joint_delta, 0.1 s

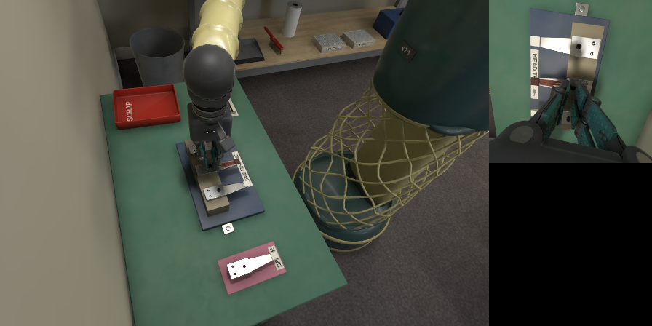R joints 90 11 90 80 90 90 -15, 796 149 74, 0 1 -100, 99 -11 0, 14. Torso joints 638. Camera 891 522 605, -26 -52 -81, -95 30 11

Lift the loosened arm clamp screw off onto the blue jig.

R502499499508500501756500 T499
